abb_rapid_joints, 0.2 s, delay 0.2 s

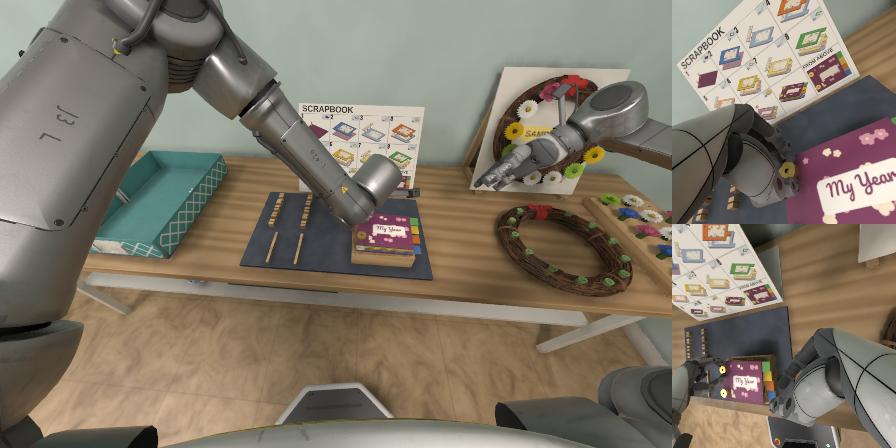R joints 49 87 -53 81 -45 79 -133, 544 -375 236, -38 86 -35, 57 -8 -82, 5, tips 16 35 135, 17 66 135, 7 47 80, -11 44 71. L joints 117 18 -120 112 61 -58 135, 582 -108 101, 1 1 -100, -100 -6 -1, 18, tips 15 -31 134, 26 -64 136, 7 -65 136, -11 -44 71. Torso joints 668. Base. Head -3 48. Camera 134 -8 565, 67 -3 -75, -5 -100 0
T_ROB_R: MoveAbsJ [49.1,87.3,-53.5,81.4,-45.5,79.0,-133.1], vmax, fine, tool0;
T_ROB_R: g_MoveTo 4.9;
T_ROB_R: Set_thumb [16.0,35.4,134.6];
T_ROB_R: Set_index [16.6,66.1,135.4];
T_ROB_R: Set_middle [6.6,47.1,79.9];
T_ROB_R: Set_ring [-10.7,43.6,71.2];
T_ROB_L: MoveAbsJ [117.4,17.6,-119.8,111.8,60.6,-57.8,135.0], vmax, fine, tool0;
T_ROB_L: g_MoveTo 17.7;
T_ROB_L: Set_thumb [15.3,-30.6,134.4];
T_ROB_L: Set_index [25.8,-63.8,135.6];
T_ROB_L: Set_middle [6.5,-65.3,135.8];
T_ROB_L: Set_ring [-10.6,-43.7,70.9];
Set_torso [668.4];
Set_base [0.0,0.0,0.0];
Set_head [-3.0,48.0];

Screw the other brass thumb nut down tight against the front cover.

T_ROB_R: MoveAbsJ [49.1,87.4,-53.5,81.3,-45.4,79.1,-133.2], vmax, fine, tool0;
T_ROB_R: g_MoveTo 5.4;
T_ROB_R: Set_thumb [16.1,35.5,134.7];
T_ROB_R: Set_index [16.6,66.2,135.3];
T_ROB_R: Set_middle [6.5,47.1,80.0];
T_ROB_R: Set_ring [-10.7,43.6,71.3];
T_ROB_L: MoveAbsJ [112.2,29.0,-125.0,109.9,32.1,-23.1,102.8], vmax, fine, tool0;
T_ROB_L: g_MoveTo 1.8;
T_ROB_L: Set_thumb [17.2,-52.0,127.9];
T_ROB_L: Set_index [24.0,-54.8,131.9];
T_ROB_L: Set_middle [6.5,-54.3,130.8];
T_ROB_L: Set_ring [-10.6,-43.8,65.7];
Set_torso [667.5];
